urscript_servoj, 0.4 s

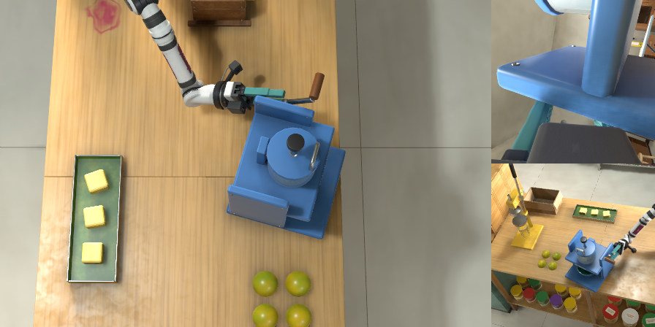R joints -80 83 58 110 101 -97, -28 680 195, -49 77 40, -20 35 -92, 40. Camera 487 1089 1954, -19 -20 -96, -71 71 -1
servoj([-1.3881, 1.4477, 1.0161, 1.9193, 1.7607, -1.6900])
rq_move(127)

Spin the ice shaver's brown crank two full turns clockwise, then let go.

servoj([-1.3377, 1.1599, 1.2474, 1.6896, 1.5437, -1.4522])
